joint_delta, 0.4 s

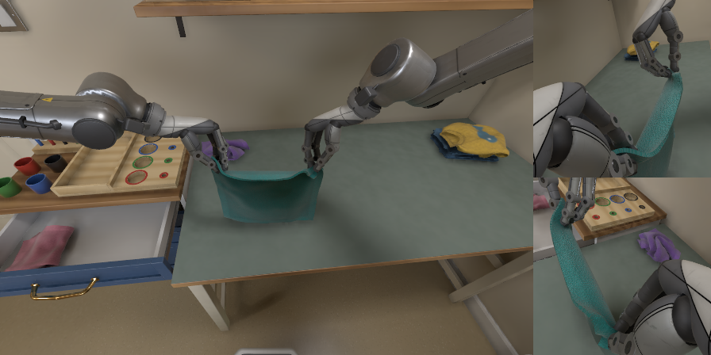R joints 130 60 -146 115 -13 24 150, 509 -112 1043, -38 10 -92, 70 67 -22, 1, tips 18 47 132, 17 64 135, 6 63 135, -11 54 130. L joints 92 80 -91 135 96 -24 31, 509 111 1043, -21 -35 -91, -67 73 -13, 0, tips 18 -45 134, 25 -58 136, 6 -56 135, -11 -51 132. Torso joints 692. Base. Head 0 46. Camera 136 1 1392, 69 0 -72, 0 -100 0

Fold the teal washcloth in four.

R458485517468506490481499t503529484i504478491m500487494r500500500 L490475478464498522469500t505463479i494523488m500511494r500500500 B500500500
